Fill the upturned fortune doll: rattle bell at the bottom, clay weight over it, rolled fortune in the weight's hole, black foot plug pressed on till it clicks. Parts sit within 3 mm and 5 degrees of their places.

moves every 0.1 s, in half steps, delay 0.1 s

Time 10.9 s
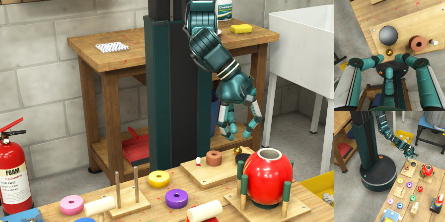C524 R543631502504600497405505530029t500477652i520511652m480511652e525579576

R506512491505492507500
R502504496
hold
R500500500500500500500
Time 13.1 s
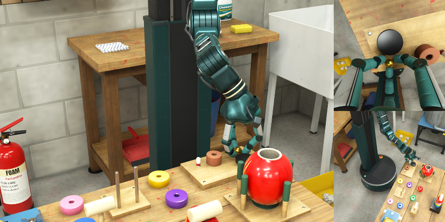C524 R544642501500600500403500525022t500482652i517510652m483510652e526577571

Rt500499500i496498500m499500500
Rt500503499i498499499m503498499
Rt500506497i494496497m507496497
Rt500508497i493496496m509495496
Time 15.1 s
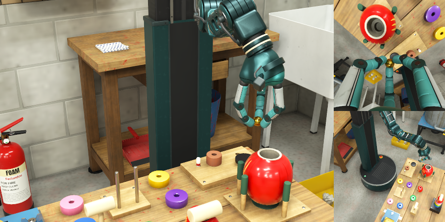C524 R549606468500600502431499573018t500484652i515509652m484509652e531564546

R515502416497524499500
R511502439497514499500
R508502458
R504502481497502499500
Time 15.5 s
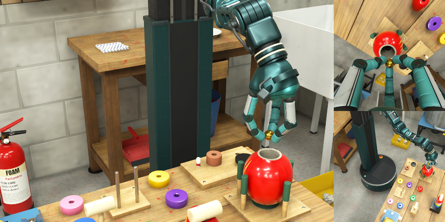C524 R552606453500600501442499582018t500484652i515509652m484509652e534551533

hold
hold
R500514500
R500524500
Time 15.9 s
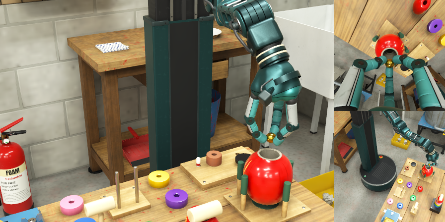C524 R552606451500600500443500582018t500484652i515509652m484509652e534548531

R500528500
R500522500
R500518500
R500516500
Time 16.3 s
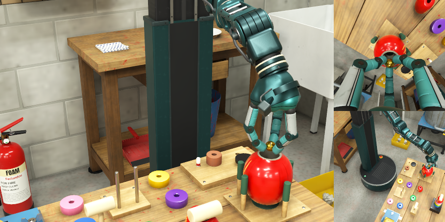C524 R552612451500600500443500582018t500484652i515509652m484509652e534548531

hold
R500504500
hold
hold
Rt500504499i496498498m504497498
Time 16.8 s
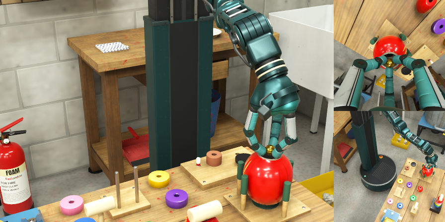C524 R552613451500600500443500582018t500484652i515509652m484509652e534547531

Rt500499500i499500500m501500500
Ri501500500m499500500
Rt500498500i501501500m499501500
Rt500498500i502501500m498501500
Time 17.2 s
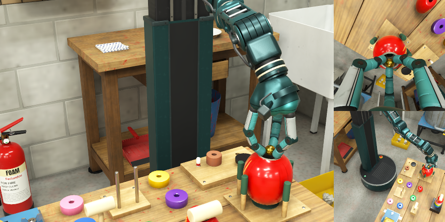C524 R552613451500600500443500582020t500483653i516509652m483510652e534548531

Rt500497500i503501500m498501500
Rt500497500i503502500m497502500
Rt500496500i502501500m499501500
hold
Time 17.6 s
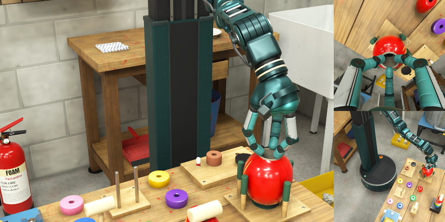C524 R552613451500600500443500582026t500480653i519511652m481511652e534548531

hold
hold
hold
R498480501t500495500i505503500m495503500
